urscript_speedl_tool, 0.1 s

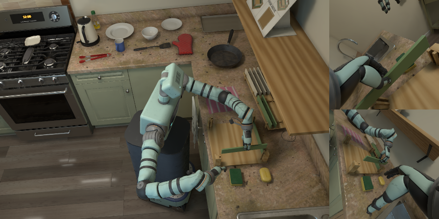R 171 1279 650, 17 98 14, 76 -22 61, 81, tips 13 -10 103, 18 89 104, 3 90 105. L 359 1350 856, 1 100 -6, -10 6 99, 1, tips 13 -31 104, 17 -45 105, 4 -45 105. Base. Camera 2421, -5 76 65, 100 7 0

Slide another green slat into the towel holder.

speedl(in_tool([-0.001, -0.003, 0.000, 0.00, 0.00, 0.00]), a=5) # right
rq_move(0) # right
set_thumb([0.000, 0.000, 0.000]) # right
set_index([0.000, 0.000, 0.000]) # right
set_middle([0.000, 0.000, 0.000]) # right
speedl(in_tool([0.022, -0.018, 0.072, 0.00, -0.02, 0.10]), a=5) # left
rq_move(255) # left
set_thumb([0.000, 0.000, 0.000]) # left
set_index([0.000, 0.000, 0.000]) # left
set_middle([0.000, 0.000, 0.000]) # left
set_base([0.000, 0.000, 0.00])
